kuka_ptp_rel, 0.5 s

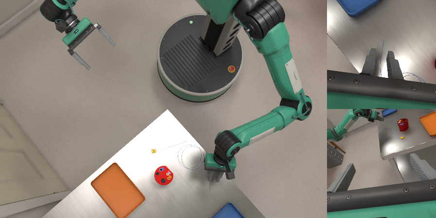R joints 60 25 -37 96 -74 78 -26, 588 -7 1129, -14 89 -42, 98 5 -21, 110. L joints -4 53 14 116 -152 88 55, 515 591 902, 46 40 -79, 72 -69 7, 22. Torso joints 618. Camera 651 441 2121, -12 -16 -98, -79 61 0

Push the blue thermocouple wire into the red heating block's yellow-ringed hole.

R: PTP_REL {A1 0.15, A2 -0.03, A3 0.02, A4 -0.03, A5 0.04, A6 0.05, A7 0.12}
L: PTP_REL {A1 -0.54, A2 1.44, A3 -6.09, A4 1.30, A5 -9.77, A6 -2.88, A7 4.30}
SET_torso({t1 -1.4})
